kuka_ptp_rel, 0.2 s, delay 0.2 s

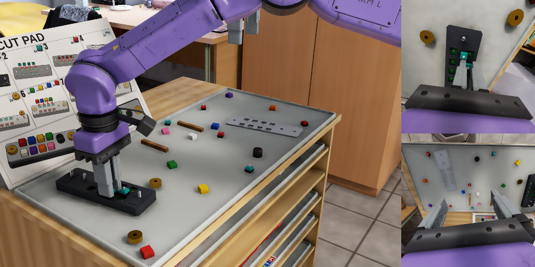R joints 107 -1 96 67 59 127 -154, 481 87 268, 0 0 -100, 0 100 0, 94. L joints 113 8 -23 57 40 -71 -10, 605 435 44, -3 0 -100, 4 100 0, 12. Torso joints 680. Base. Camera 167 959 469, 39 -81 -43, -90 -43 -1

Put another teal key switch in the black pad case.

L: PTP_REL {A1 0.04, A2 -0.01, A3 0.00, A4 0.05, A5 -0.02, A6 0.02, A7 -0.01}
L: GRIP(0.3)
